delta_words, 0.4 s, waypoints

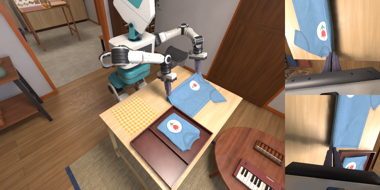R 193 672 663, 21 95 -23, 65 -31 -69, 5. L 475 671 925, 20 95 -23, -65 30 69, 4. Base. Camera 1504, 0 72 70, 100 -1 0

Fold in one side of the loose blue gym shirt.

R left 17 down 18 away 18 tipnear 2 tipright 2 open 2 L left 17 down 18 away 18 tipnear 2 tipright 2 close 4 B500500500
